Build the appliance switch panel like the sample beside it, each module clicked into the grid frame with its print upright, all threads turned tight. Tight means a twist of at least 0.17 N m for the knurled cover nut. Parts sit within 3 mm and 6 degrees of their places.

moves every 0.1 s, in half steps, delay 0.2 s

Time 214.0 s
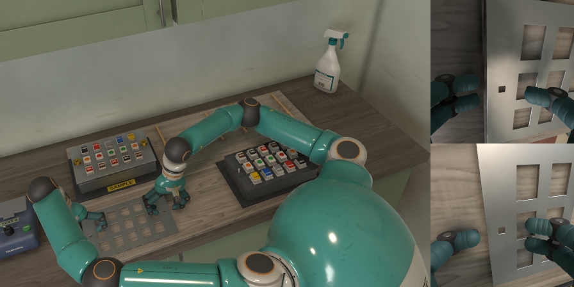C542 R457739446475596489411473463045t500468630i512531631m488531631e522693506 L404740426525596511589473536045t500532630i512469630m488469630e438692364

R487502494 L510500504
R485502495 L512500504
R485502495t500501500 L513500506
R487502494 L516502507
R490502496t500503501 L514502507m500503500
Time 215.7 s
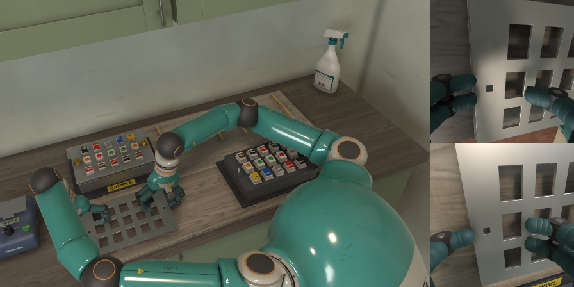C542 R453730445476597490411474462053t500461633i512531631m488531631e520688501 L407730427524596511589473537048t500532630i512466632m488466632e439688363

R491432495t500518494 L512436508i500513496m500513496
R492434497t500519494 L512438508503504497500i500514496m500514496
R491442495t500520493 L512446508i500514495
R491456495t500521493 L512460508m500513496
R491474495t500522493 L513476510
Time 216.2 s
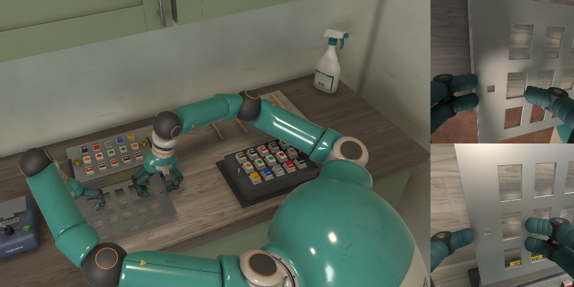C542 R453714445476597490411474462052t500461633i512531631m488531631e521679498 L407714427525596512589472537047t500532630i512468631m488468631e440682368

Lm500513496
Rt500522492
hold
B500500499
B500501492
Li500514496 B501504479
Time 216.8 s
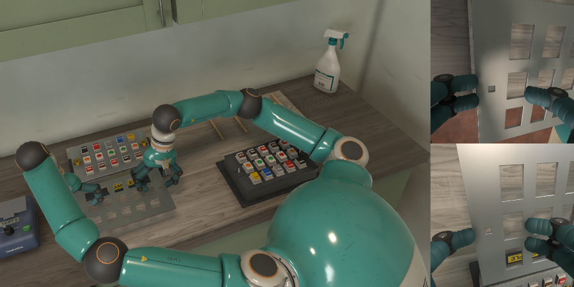C542 R453711445476597490411474462051t500463633i512531631m488531631e521678497 L407712427525596511589472537046t500532630i512468631m488468631e440681369

Li500514495m500514495 B502506465
R487496494t500522491 B503508452
B503510441
B503511433
Li500514496m500513496 B504512429
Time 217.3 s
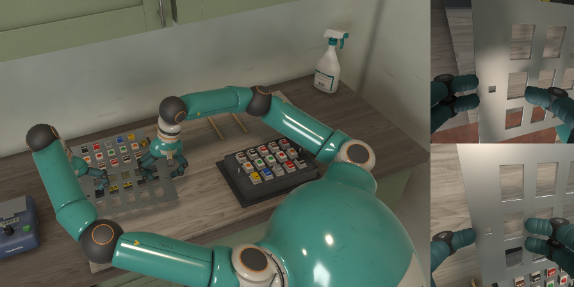C542 R458711460475597494406474476051t500463633i512531631m488531631e532678502 L410712449527596508593472524046t500532630i512469630m488469630e434681386

B504512428
Rt500522491 B504512430
B503511436
B503509444
Rt500522490 B503507454
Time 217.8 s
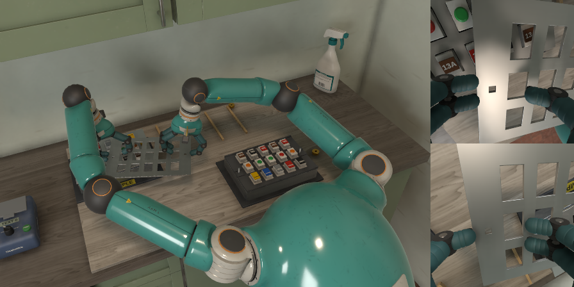C542 R472711484474597501403474501051t500463633i512531631m488531631e554678505 L422712486528596500596472498046t500532630i512469630m488469630e429681420

Lm500513497 B502505467
Rt500523490 B501503482
Li500514497
hold
hold
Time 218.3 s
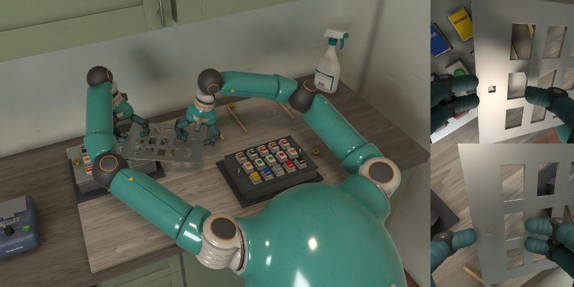C542 R479711493475597503404475511050t500464632i512531631m488531631e564678505 L430712500528596497595472488046t500532630i512468630m488468630e430681433

Li500515496
Lm500514496
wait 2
R506496500501498504500 L538498498502500499500
R528496500501496504500 L560498493502498499500m500515496e490488474
R551494499500492504500 L583496486499496498500i500516496e489488468
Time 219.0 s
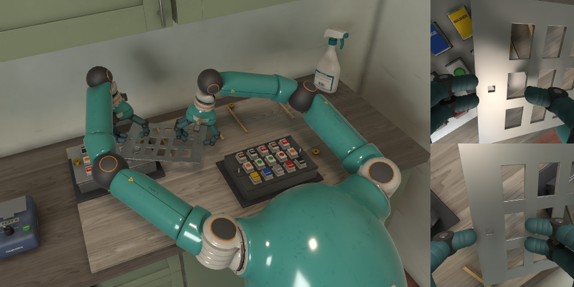C542 R480711493475597504404475510049t500464632i512531631m488531631e565678506 L431712500527596498596473489047t500532630i512468631m488468631e429681432

R570494498500488504500 L600496481499492498500i500516495e488494470
R580496500500486504500 L610498478501488497500e488494470
R582496501500486504500 L613498476501488497500e492492475
R582496501500484504500 L614498473501486497500e496492484
R582496501499482503500 L616498473500484496500m500515495e499488487
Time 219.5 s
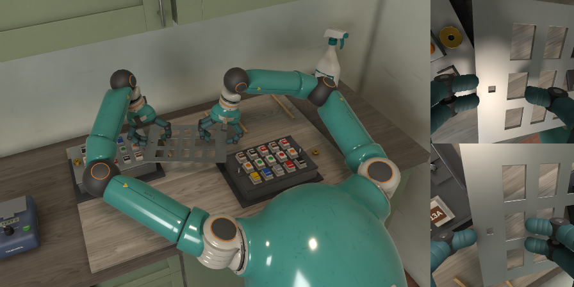C542 R502711493474597501403474500049t500465632i512531631m488531631e584680515 L452712495527596501596473499046t500532630i512469631m488469631e426678424

R582496501499482503500 L618498472500484496500
R581496502499482503500 L618498472501484497500
R580496500497480503500 L619498474501484497500
R579496498498480505500 L617498475500484496500
R575496498500482504500 L613498476500486496500
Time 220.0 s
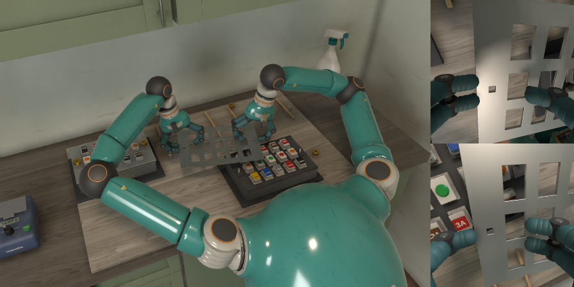C542 R528711494475597496405474484049t500465632i512531631m488531631e607684519 L479712487526596506595473516046t500532630i512469631m488469631e426675422

R570496498499484503500e552540501 L609498476501486497500e511490522
R569496496499484503500e519586510 L610498478501486497500e527482541
R574500496499484503500e496610512 L613498481501486497500e535476549
R561504495497488503500e496588506 L611506481503486497500e539474549
R526508494497494503500e496546501 L603522482502488495500e541482548
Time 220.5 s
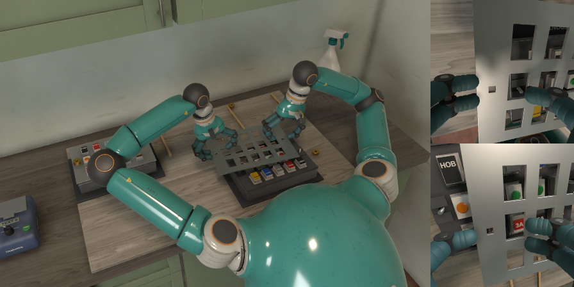C542 R549710494475597493408474471049t500465632i512531631m488531631e620694519 L501712481525596509592474528046t500532630i512469631m488469630e430672428

L576516491502494495500
R481498490 L545506499i500519494
Rt500530489 Li500522493m500520494
R479498491498500505500t500532488 Li500524493m500522493
Rt500533487 Li500524492
